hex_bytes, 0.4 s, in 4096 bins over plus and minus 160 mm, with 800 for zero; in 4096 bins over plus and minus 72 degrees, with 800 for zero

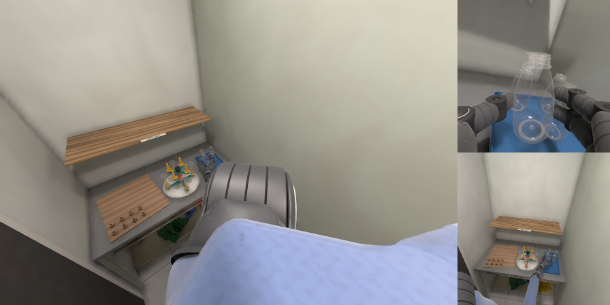R -204 887 1024, -24 6 97, 94 -24 24, 49, tips 0 -37 176, 15 35 178, -15 36 178. Base. Head -77 38. Camera 1760, 0 62 79, 100 0 0

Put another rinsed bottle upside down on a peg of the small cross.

A8472577B9CF99E44DC61800800800800800800800800800800800800800800
